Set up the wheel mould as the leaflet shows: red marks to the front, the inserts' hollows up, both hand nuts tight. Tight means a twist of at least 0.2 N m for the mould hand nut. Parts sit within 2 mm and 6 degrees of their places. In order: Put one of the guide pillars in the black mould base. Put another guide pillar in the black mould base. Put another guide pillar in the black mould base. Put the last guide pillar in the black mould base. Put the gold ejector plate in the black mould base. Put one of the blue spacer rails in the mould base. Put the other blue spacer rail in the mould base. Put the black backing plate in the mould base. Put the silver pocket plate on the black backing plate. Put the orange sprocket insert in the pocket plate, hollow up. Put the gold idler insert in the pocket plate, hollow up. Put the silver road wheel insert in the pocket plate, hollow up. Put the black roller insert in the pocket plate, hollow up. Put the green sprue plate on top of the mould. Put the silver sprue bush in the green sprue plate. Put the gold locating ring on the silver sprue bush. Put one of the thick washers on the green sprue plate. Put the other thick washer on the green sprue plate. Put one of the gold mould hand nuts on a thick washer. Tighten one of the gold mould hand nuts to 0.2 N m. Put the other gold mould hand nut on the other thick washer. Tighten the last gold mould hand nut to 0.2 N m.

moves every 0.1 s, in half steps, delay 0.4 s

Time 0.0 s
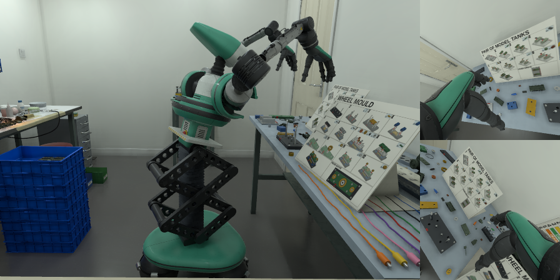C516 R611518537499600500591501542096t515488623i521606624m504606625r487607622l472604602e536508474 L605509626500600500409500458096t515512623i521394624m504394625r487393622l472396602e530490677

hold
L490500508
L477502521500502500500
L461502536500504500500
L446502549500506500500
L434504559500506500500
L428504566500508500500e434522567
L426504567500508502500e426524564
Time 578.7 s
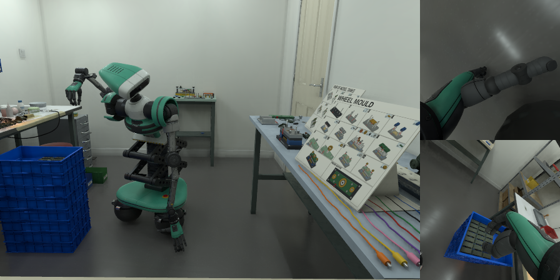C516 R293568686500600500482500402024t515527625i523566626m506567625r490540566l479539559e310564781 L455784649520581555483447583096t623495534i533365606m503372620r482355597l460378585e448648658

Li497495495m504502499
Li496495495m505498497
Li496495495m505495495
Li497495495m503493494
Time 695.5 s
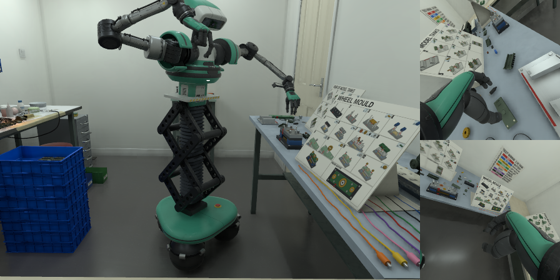C516 R496496528500600500591500460024t515527625i523566626m506567625r490540566l479539559e396476559 L636578700502600497485503599070t515496625i524411625m506411625r490460566l478461559e570481743

B535523532
B536524534
B533522532
B527517526
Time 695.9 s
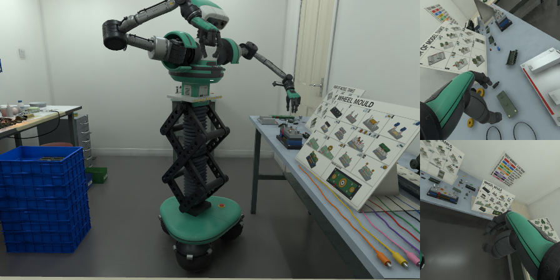C516 R511496528501600500594499465024t515527625i523566626m506567625r490540566l479539559e411476553 L642576707502600498480503598070t515496625i524411625m506411625r490460566l478461559e574481747

B519512519
B510506510
hold
hold
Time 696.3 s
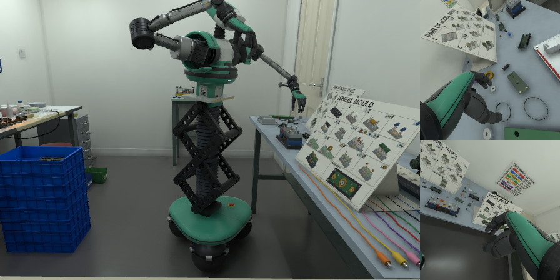C516 R541496530500600500596500474024t515527625i523566626m506567625r490540566l479539559e437476545 L654577720502600498471503596070t515496625i524411625m506411625r490460566l478461559e582481753

hold
hold
hold
hold
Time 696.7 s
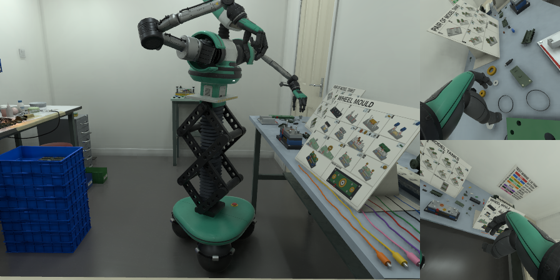C516 R545496530500600500597500475024t515527625i523566626m506567625r490540566l479539559e442476544 L655577723502600498470503595070t515496625i524411625m506411625r490460566l478461559e583481755

hold
hold
hold
R500498500e504506498 L500498500e498500501
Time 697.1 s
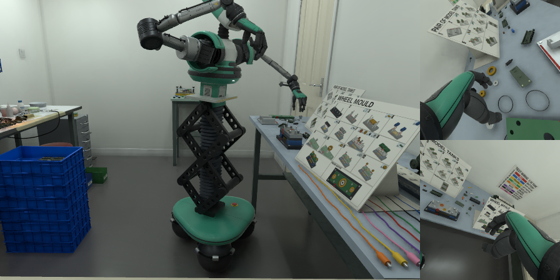C516 R546496530500600500597500475024t515527625i523566626m506567625r490540566l479539559e442476544 L655577723502600498470503595070t515496625i524411625m506411625r490460566l478461559e583481755

Re506516494 Le497502499
R500498500e510524493 L500498500e496504497
Re513530491 Le495506498
Re517538489 Le494508497
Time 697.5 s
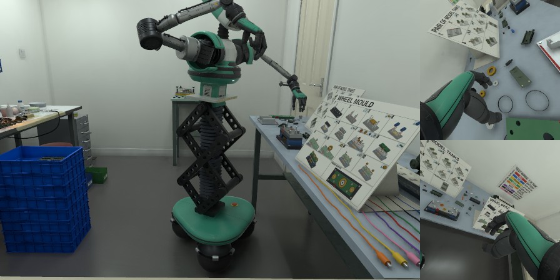C516 R545496530501600500597499475024t515527625i523566626m506567625r490540566l479539559e442477544 L655577723502600498470503595070t515496625i524411625m506411625r490460566l478461559e583481755

Re519542485 Le493508495
Re523544483 Le493510495
R500496500e524542482 Le492510493
Re526542481 Le493510492
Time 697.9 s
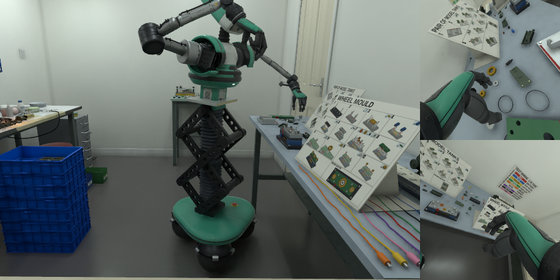C516 R545495530501600500597499475024t515527625i523566626m506567625r490540566l479539559e445483542 L655577723502600498470503595070t515496625i524411625m506411625r490460566l478461559e582482754

R498500501e524538482 Le493510492
Re521532484 L500498500e494510494
R500502500e517524486 Le497508495
Re513516491 L500502500
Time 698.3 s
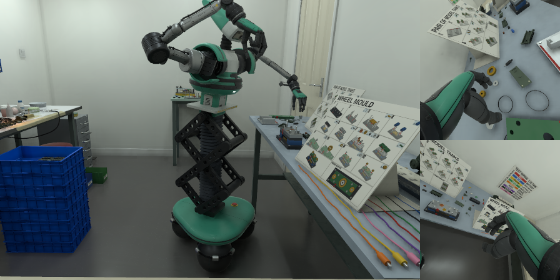C516 R545496530501600500597499475024t515527625i523566626m506567625r490540566l479539559e450492538 L655577723502600498470502595070t515496625i524411625m506411625r490460566l478461559e580485753

hold
L500500500
hold
hold
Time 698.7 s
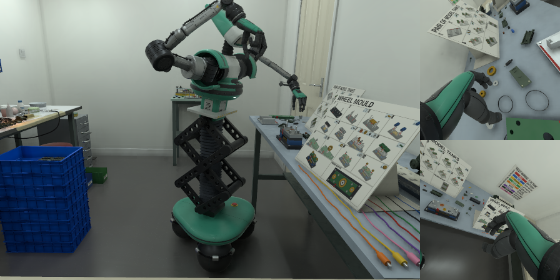C516 R545496530501600500597499475024t515527625i523566626m506567625r490540566l479539559e453498536 L655577722502600498470503595070t515496625i524411625m506411625r490460566l478461559e579486752

hold
L491504512500506500500
R500500500 L479506525500514500500e488516511
L470510537500520500500e482526517
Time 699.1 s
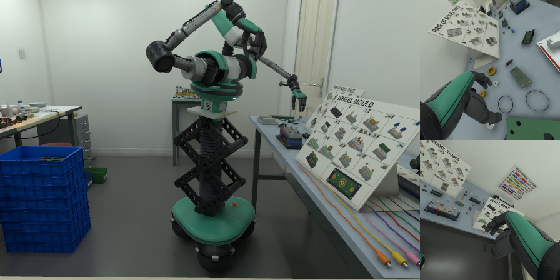C516 R545496530501600500597499475024t515527625i523566626m506567625r490540566l479539559e453498536 L655577722502600498470503595070t515496625i524411625m506411625r490460566l478461559e579486752

L462512548501524502500e480530518
L456516553501528502500e481530515
L454516557501530502500e484528513
L456514553501530502500e486530512
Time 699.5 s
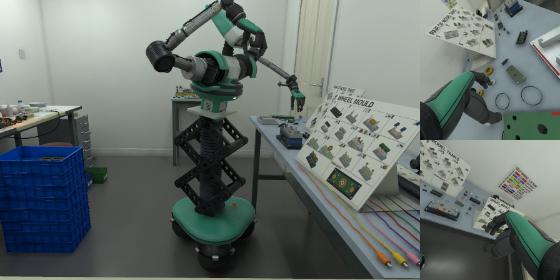C516 R545496530501600500597499475024t515527625i523566626m506567625r490540566l479539559e453498536 L651578727502600497478503598070t515496625i524411625m506411625r490460566l478461559e577489754

L462512548501526502500e490520507
L470510537501520502500
L479506525501514502500
L491504512
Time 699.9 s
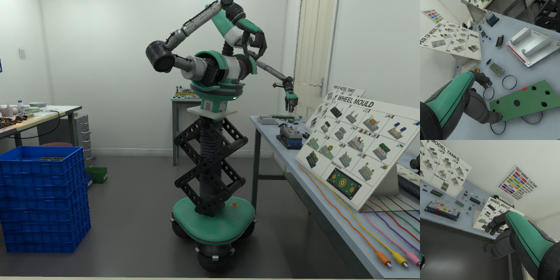C516 R545496530501600500597499475024t515527625i523566626m506567625r490540566l479539559e453498536 L642581739501600497500503600070t515496625i524411625m506411625r490460566l478461559e573495757

L496502502
hold
hold
hold
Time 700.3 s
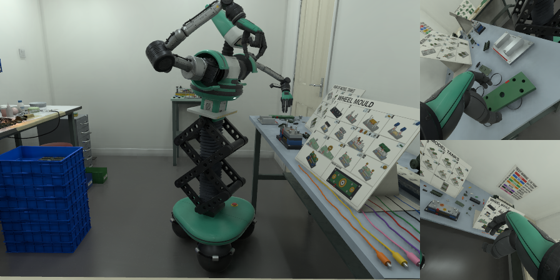C516 R545496530501600500597499475024t515527625i523566626m506567625r490540566l479539559e453498536 L637582745500600497511503599070t515496625i524411625m506411625r490460566l478461559e572496757

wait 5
L502500499
hold
L500500500
hold
L497502499
